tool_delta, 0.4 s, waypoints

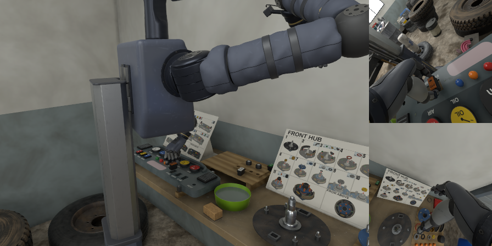R 387 54 861, 0 100 0, 91 0 41, 96, tips 15 -12 123, 21 106 124, 4 106 125, -13 107 122, -28 104 102. L -73 538 1196, 0 100 0, 78 0 63, 23, tips 15 -20 124, 14 -71 125, 6 -45 63, -10 -43 56, -22 -41 51. Base. Camera 1492, -1 27 96, 100 3 0

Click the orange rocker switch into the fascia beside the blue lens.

R500500500 L500500506500500500485t501481496i503518496m500500500r500500500l500500500 B500500500
